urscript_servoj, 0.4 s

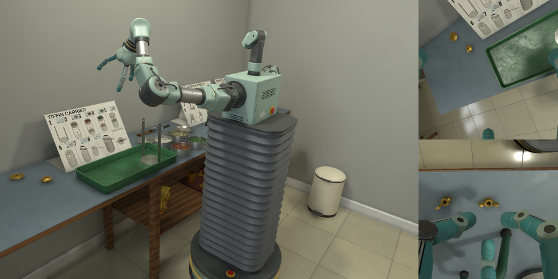R joints 95 74 -118 121 -125 83 147, 362 -386 866, 0 0 -100, 54 84 0, 33, tips 0 -25 147, 22 13 147, -21 12 146. L joints 118 76 -70 104 -153 148 -127, 423 499 1262, 47 14 -87, 3 -99 -14, 142, tips 0 82 147, 71 -41 147, -71 -41 147. Torso joints 382. Base. Camera -668 1412 1564, 51 -78 -38, -82 -57 7
servoj([1.6651, 1.2963, -2.0569, 2.1146, -2.1757, 1.4434, 2.5693]) # right
rq_move(195) # right
set_thumb([0.000, -0.025, 0.147]) # right
set_index([0.022, 0.013, 0.147]) # right
set_middle([-0.021, 0.012, 0.146]) # right
servoj([2.0646, 1.3265, -1.2246, 1.8077, -2.6676, 2.5813, -2.2149]) # left
rq_move(0) # left
set_thumb([0.000, 0.082, 0.147]) # left
set_index([0.071, -0.041, 0.147]) # left
set_middle([-0.071, -0.041, 0.147]) # left
set_torso([0.382])
set_base([0.000, 0.000, 0.0000])

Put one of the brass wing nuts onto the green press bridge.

servoj([1.5981, 1.3009, -2.0541, 2.0934, -2.1849, 1.3416, 2.6082]) # right
set_base([0.000, 0.000, -0.0001])
